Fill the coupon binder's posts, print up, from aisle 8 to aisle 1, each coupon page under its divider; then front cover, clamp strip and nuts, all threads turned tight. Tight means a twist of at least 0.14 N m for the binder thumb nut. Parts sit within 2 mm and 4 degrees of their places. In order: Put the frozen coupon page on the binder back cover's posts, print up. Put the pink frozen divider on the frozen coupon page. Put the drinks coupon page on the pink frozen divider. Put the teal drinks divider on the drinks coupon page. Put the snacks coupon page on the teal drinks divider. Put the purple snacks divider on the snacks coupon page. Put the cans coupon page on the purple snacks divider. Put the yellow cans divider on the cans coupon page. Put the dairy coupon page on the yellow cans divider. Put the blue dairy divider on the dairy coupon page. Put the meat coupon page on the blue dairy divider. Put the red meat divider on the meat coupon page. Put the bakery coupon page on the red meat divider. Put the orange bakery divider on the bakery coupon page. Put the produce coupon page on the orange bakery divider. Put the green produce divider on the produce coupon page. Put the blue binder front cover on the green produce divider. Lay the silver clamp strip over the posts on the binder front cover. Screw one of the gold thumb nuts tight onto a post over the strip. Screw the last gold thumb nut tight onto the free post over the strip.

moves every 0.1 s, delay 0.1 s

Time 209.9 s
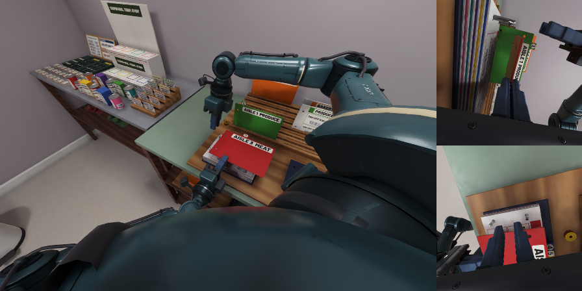C548 R496594360485599492550514585015e576538340 L507605331550500587499400500001e415588249 E465549

R525490504502500501500 L491501506500499500500
R537484505503500502500 L487501509
R545480507503500502500 L487501509
R548479508503500502500 L490503506
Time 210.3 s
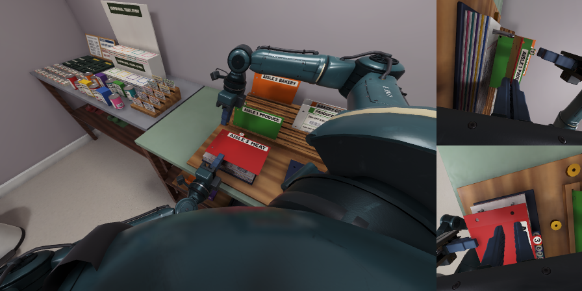C548 R510587362483598496550512586015e588536333 L502605335549500587499400500001e413587249 E465549

R548480508503500502500 L494506503
R548479508503500502500 L498507501
R549481507503500502500 L500507500
R550484508503500502500 L501506499
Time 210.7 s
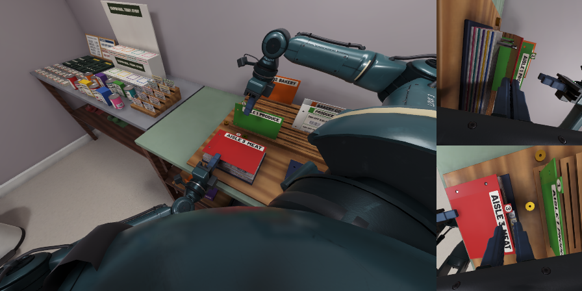C548 R531579366480598501549510586015e602534320 L501608335549500587499400500001e413588248 E465549

R550488508503500502500 L501505499
R552493509504500501500e521502470 L501504500
R553496509504501501500e519503470 L500502501
R553497508503501502500e516503472 L499501502500499500500
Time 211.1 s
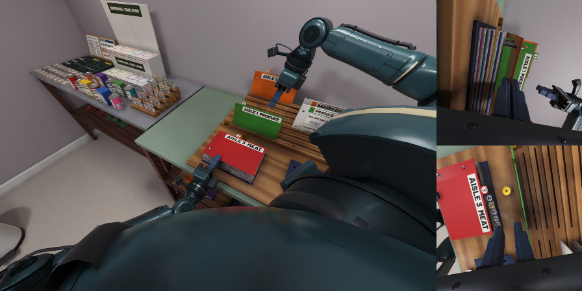C548 R553574369478597506550506587015e611534307 L501609335549500587499400500001e414588248 E465549

R552497508503500502500e513502475
R553498509504500502500e510502478 L499500499499500499500
R553497509504500501500e507502481 L499500498499500498500
R553497509504500501500e505503484 L500499499499501498500
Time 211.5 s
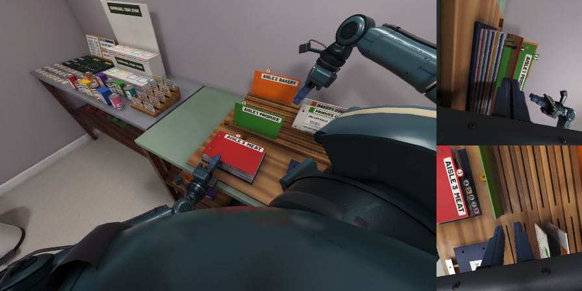C548 R576573373474596511550503587015e616535297 L501609335549500587498400501001e414588247 E465549

R552497508504500502500 L501500500499501498500
R551497508504501502500 L500499501499500498500
R544497507503501501500 L500500501499499498500
R533498506502500500500
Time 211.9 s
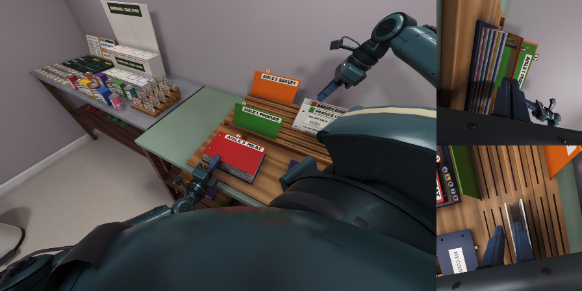C548 R597572376472595516550500587015e617536293 L501609336549500587495400503001e414589247 E465549

R519499504502500500500 L500499500500500499500
R508500502 L499499500500500499500
hold
hold
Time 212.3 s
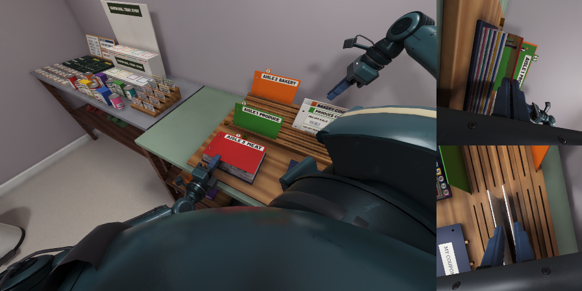C548 R602572377472594517550499587015e617536293 L501609336549500587494400503001e414589247 E465549

L500500500
R500501500
R499504500
R499510500
R499515500
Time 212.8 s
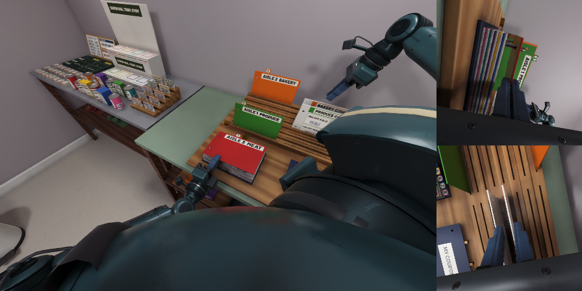C548 R602574377472594517550499587015e617536293 L501609336549500587494400503001e414589247 E465549

R500518500
R500518500499500500500
R500516500
R499512500
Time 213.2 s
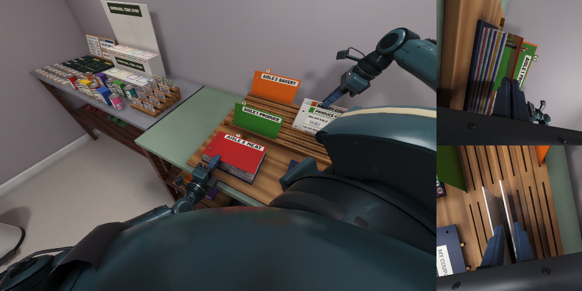C548 R602582377472595516550500587015e617536293 L501609336549500587494400503001e414589247 E465549

R499507500
hold
hold
hold
R500500500500500500484 L500500500500500500516
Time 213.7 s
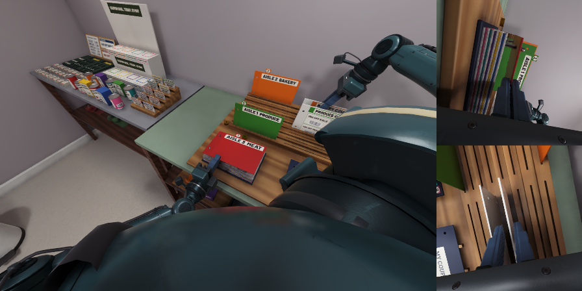C548 R602583377472595516550500587015e617536292 L501609336549500587494400503001e414589247 E465549

hold
hold
hold
hold
